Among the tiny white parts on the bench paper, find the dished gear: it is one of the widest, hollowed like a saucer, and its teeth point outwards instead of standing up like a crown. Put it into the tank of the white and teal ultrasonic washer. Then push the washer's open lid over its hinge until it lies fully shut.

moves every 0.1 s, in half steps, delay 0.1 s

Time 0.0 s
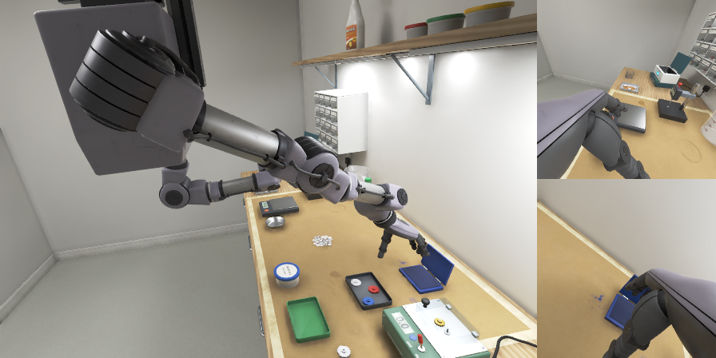C520 R585638440500600500599500513096t515488623i526605624m505606625r484606622l460602603e513543387 L505605523557575533558492419096t515512623i526395624m505394625r484394622l460398603e415580466

hold
Lt507496501i500497499m500499500
Lt537474501i501491496m500491499r500496499
Lt558443487i503475486m500478495r499486495l499495497
Lt551418467i504468477m500461483r497472485l498490493
Lt511412453i504470475m500464479r497469480l496483486
Lt486438464i502484485l496484484
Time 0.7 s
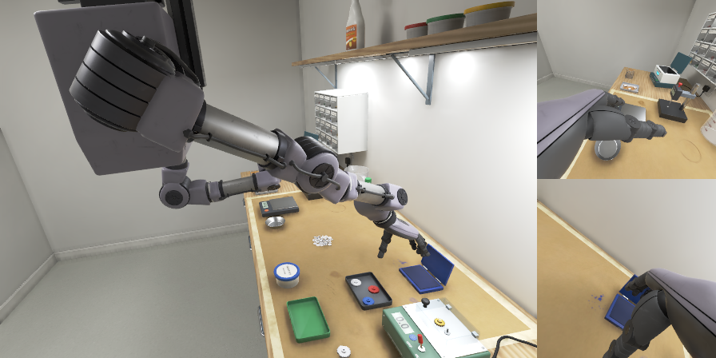C520 R585638440500600500599500513096t515488623i526605624m505606625r484606622l460602603e513543387 L505605523557575533558492419082t564476619i528379617m505378623r483384619l460395602e415580466

Lt479468482i501496495m500491491r499491492l498493493
Lt489491496i500503503m500499499
Lt495506506i497527521m500521514r501511509l500499499
Lt492521512i494559528m500574519r505549520l505522513
Lt482535511i492580520m500601485r508590499l513562508
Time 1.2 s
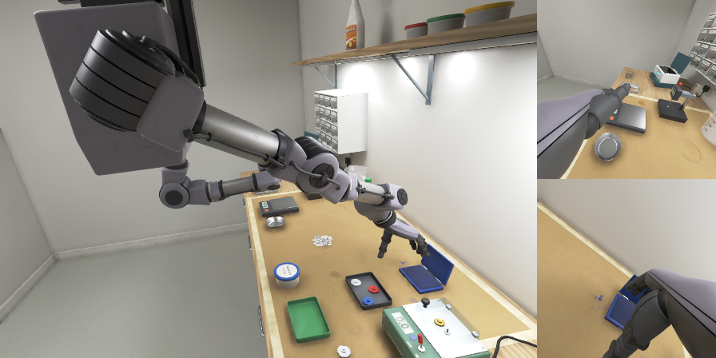C520 R585638440500600500599500513096t515488623i526605624m505606625r484606622l460602603e513543387 L505605523557575533558492419027t560400578i529366607m505352608r480360603l457382590e415580466

Lt470544502i494566505m500581456r507586460l516578477
Lt471536495i497538496m500536455r503550446l511554458
Lt480524495m500507478l503520465
Lt490510495i500505499m500501493
Li500505498l500500494
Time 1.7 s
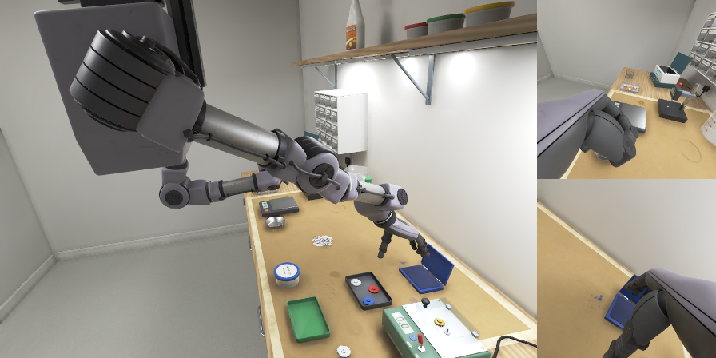C520 R585638440500600500599500513096t515488623i526605624m505606625r484606622l460602603e513543387 L505605523557575533558492419000t526452585i521450625m505456577r489460569l473462565e415580466

L503506497503506503500i500502500
L510516493509514505500t499501498
L514524488514522508500
L517530486519528510500
L518532484519530510500i500501500
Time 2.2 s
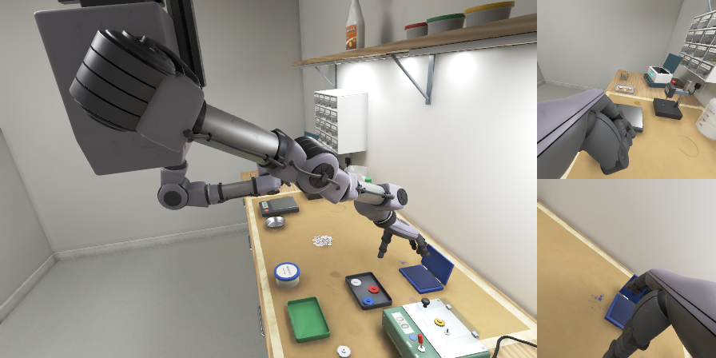C520 R585638440500600500599500513096t515488623i526605624m505606625r484606622l460602603e513543387 L507608522557576532550499413000t522456580i520453624m505456574r489460566l473462560e414580463

L521532484517530511500
L521530484517530511500i500500501
L519530483517530511500
L518530481517530511500
L519530483517530511500
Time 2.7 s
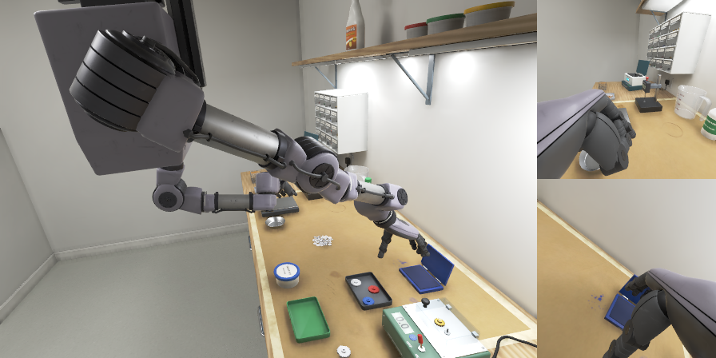C520 R585638440500600500599500513096t515488623i526605624m505606625r484606622l460602603e513543387 L512616517557576529523519405000t521456580i520454624m505456574r489460566l473462559e412579460

L519530483517532511500
L519530483517532511500
L519530483517532511500
L519528483517530511500
L519528483516530512500
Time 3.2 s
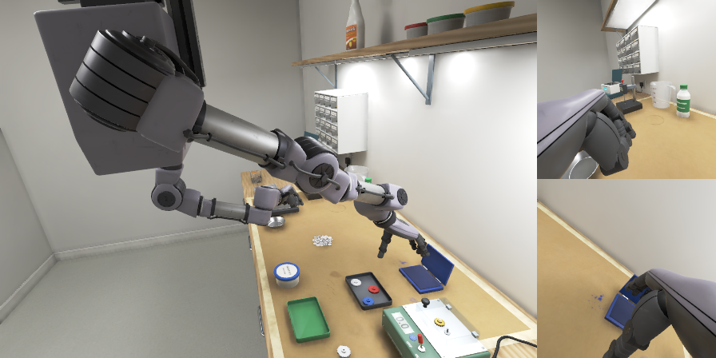C520 R585638440500600500599500513096t515488623i526605624m505606625r484606622l460602603e513543387 L518625512557578526493536407000t521456580i520454624m505456574r489460566l473462559e411579462

L519528483516530512500
L519528483516532512500
L519528483516530512500
L519528483516530512500
L519528483514532514500
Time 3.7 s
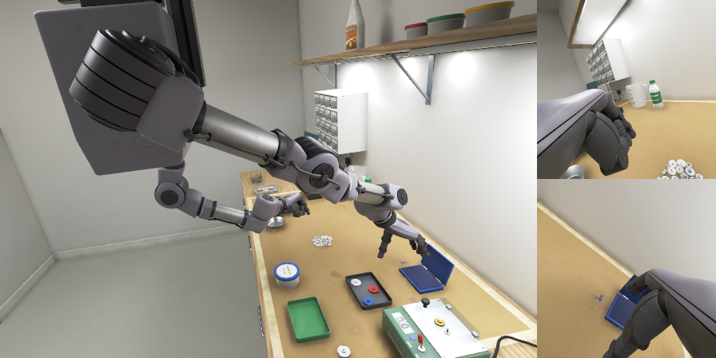C520 R585638440500600500599500513096t515488623i526605624m505606625r484606622l460602603e513543387 L523632507554581523463548420000t521456580i520454624m505456574r489460566l473462559e412579466

L519528483514530514500
L519530483514530514500
L517538483512526514500
L512546487509520514500
L508540491506514511500
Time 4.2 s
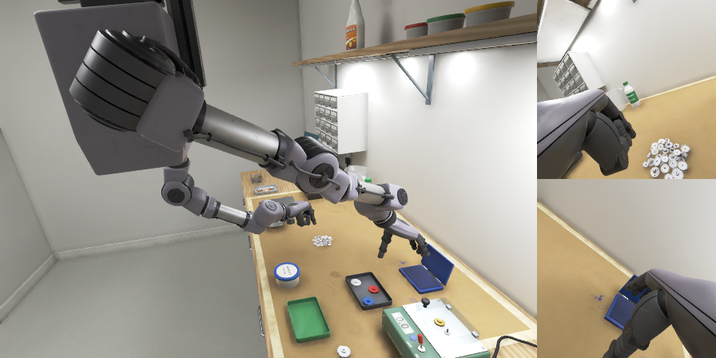C520 R585638440500600500599500513096t515488623i526605624m505606625r484606622l460602603e513543387 L528641502549585520437551441000t521456580i520454624m505456574r489460566l473462559e416580471

L504522496504508507500
L501508499
hold
hold
L500502500
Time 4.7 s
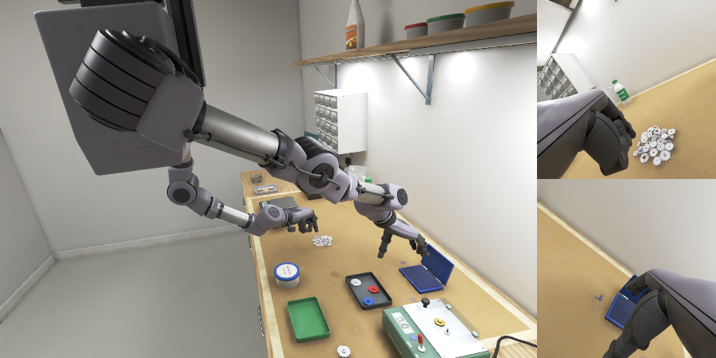C520 R585638440500600500599500513096t515488623i526605624m505606625r484606622l460602603e513543387 L529647500546586520431549447000t521456580i520454624m505456574r489460566l473462559e419580472

L504516496
L508530491
L508532491
L503526497
L500518500499500501500
